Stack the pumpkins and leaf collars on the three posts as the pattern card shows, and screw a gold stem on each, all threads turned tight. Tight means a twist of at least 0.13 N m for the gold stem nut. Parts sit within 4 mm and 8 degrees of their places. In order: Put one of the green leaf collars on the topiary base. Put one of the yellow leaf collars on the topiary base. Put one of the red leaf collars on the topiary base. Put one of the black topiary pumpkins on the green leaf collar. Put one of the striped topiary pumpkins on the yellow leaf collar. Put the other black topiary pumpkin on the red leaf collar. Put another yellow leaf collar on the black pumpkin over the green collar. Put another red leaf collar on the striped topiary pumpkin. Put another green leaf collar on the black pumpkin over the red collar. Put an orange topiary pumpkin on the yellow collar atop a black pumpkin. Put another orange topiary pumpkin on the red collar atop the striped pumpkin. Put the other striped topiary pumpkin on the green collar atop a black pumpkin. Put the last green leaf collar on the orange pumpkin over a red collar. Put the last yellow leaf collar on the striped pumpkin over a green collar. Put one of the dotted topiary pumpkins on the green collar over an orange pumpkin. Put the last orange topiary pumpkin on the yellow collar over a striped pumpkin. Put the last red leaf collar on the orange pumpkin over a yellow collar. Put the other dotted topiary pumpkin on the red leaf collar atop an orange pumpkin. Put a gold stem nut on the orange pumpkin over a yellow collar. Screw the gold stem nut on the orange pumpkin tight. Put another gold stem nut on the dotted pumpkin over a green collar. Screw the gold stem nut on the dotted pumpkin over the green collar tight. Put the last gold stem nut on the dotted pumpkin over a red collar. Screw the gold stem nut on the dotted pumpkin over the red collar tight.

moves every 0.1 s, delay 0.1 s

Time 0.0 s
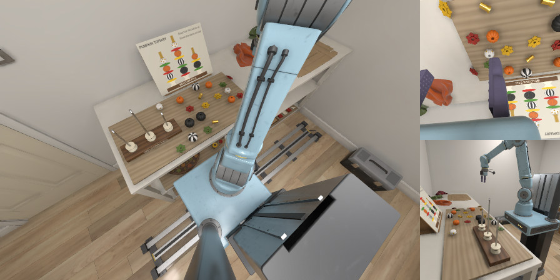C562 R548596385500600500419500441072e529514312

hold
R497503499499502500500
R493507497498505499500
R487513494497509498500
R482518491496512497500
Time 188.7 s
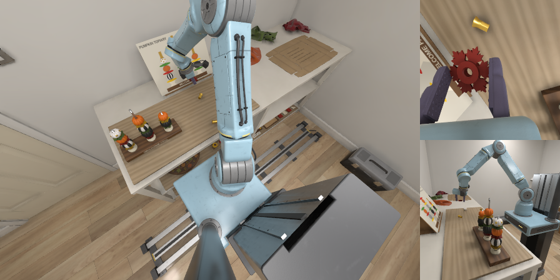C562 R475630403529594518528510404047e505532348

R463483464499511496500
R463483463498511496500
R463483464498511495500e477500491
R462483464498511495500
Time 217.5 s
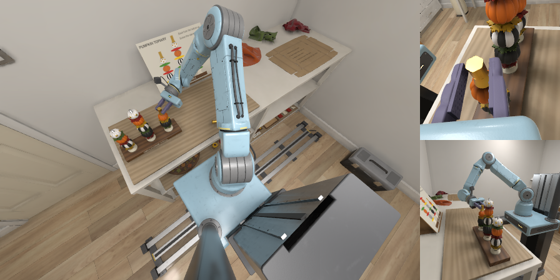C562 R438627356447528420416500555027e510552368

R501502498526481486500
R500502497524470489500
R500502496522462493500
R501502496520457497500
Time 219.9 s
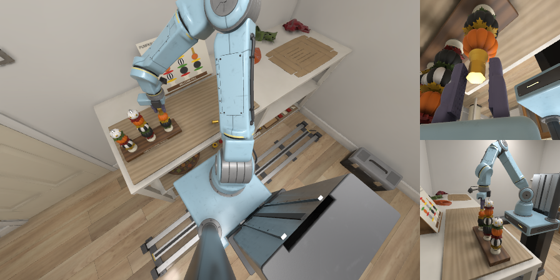C562 R446628356500600500599500513027e512530346

R500500502500491500500
hold
hold
hold
R498501499
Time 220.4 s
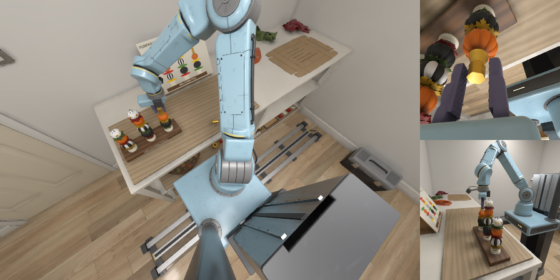C562 R446628356500600500597500526027e513531348

R496501499500500500483
R496501500500502500500
R499500500500507500500
R500500498500524500500
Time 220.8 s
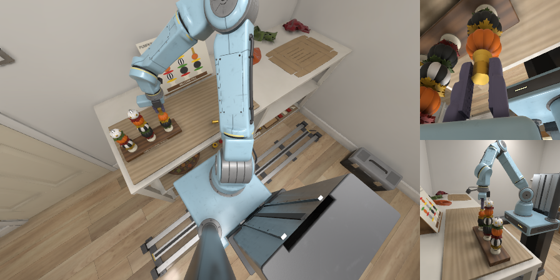C562 R445628356500600500597500523017e512532349

R500500497500542500500e494493489
R500500496500551500500
R499500496500554500500
R498500497500555500500
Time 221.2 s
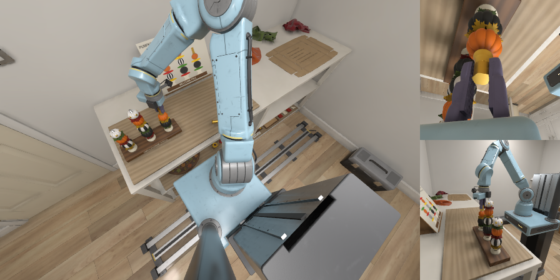C562 R444628355500600500593500462017e510529344

R498500497500555500500
R497500498500555500500
R497500499499555500500
R497500499499556500500e489496489
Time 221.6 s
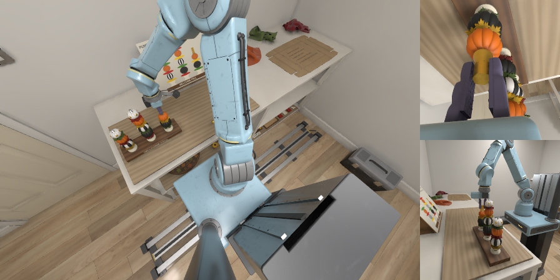C562 R443628353500600500534500406017e504525337

R496501500500556500500
R496501501500557499500
R497501502499557499500
R497501503499558500500
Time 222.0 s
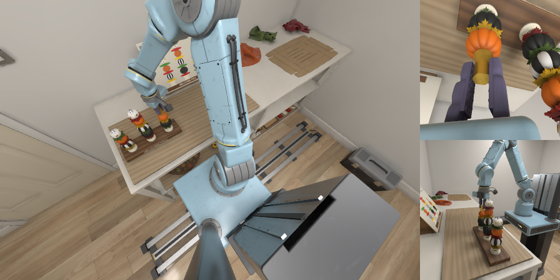C562 R441628354500600500453500412017e499523331

R498501503500558500500
R499501504499558500500e491499493
R500501504499558500500e492500495
R500501504500544500500
